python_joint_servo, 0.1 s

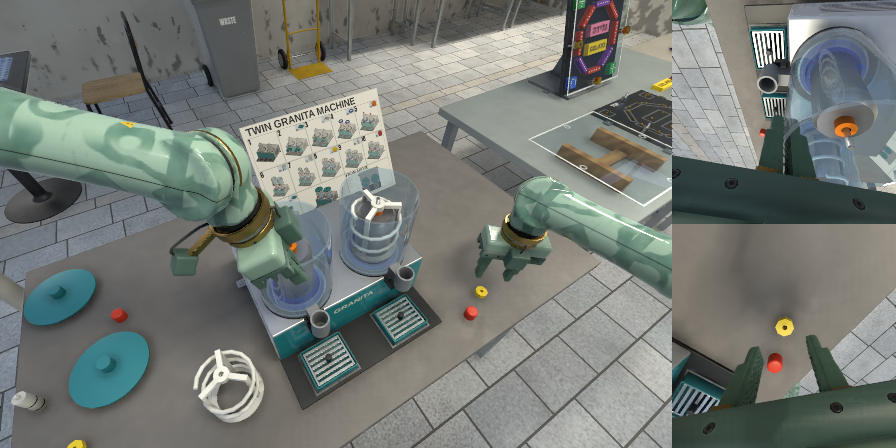R joints 59 46 -66 79 95 -96 -112, 513 -334 90, -1 0 -100, -16 -99 0, 47. L joints -65 146 63 123 105 -56 27, 399 56 268, 7 -34 -94, 97 26 -2, 4. Torso joints 316. Base. Head 0 49. Camera 150 -1 657, 66 0 -75, 0 -100 0
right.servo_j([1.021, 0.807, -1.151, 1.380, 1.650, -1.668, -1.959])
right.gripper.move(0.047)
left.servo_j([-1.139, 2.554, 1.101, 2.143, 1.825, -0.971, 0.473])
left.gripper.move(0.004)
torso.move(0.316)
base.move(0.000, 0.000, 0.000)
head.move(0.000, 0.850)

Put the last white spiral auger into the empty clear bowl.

right.servo_j([1.003, 0.783, -1.152, 1.341, 1.618, -1.633, -1.989])
left.servo_j([-1.172, 2.547, 1.093, 2.124, 1.819, -0.956, 0.443])
left.gripper.move(0.000)
head.move(-0.001, 0.850)
